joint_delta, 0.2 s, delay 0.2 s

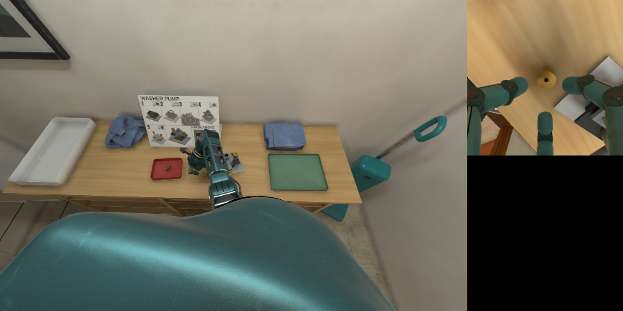R joints -40 28 60 39 -98 78, 369 328 80, 0 -1 -100, 81 -59 0, 45, tips 0 -31 153, 27 15 153, -27 15 152. Torso joints 826. Base. Camera 91 28 885, 46 21 -87, 41 -91 0

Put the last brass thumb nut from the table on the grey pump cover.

R501510452498530476501t500499499i501500500m500500500 B500500500
